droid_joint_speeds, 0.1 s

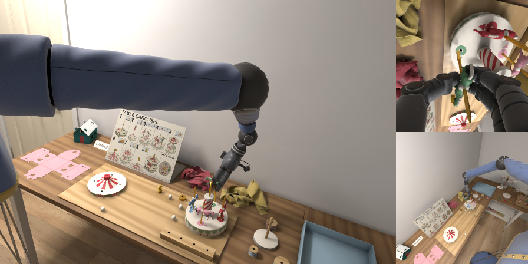R joints 88 30 -123 63 -64 35 -75, 843 -298 911, -30 25 -92, -91 -36 19, 4, tips 0 -14 176, 15 11 177, -15 14 178. Torso joints 893. Base. Camera 16 -803 1645, 71 54 -45, 65 -76 10

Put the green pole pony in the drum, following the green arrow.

[0.01, -0.01, 0.00, -0.01, -0.01, 0.01, 0.00, 0.99, 0.000, 0.012, -0.005, 0.000, 0.000, 0.000, 0.000, 0.000, 0.000, 0.000, 0.000, 0.000, 0.00]
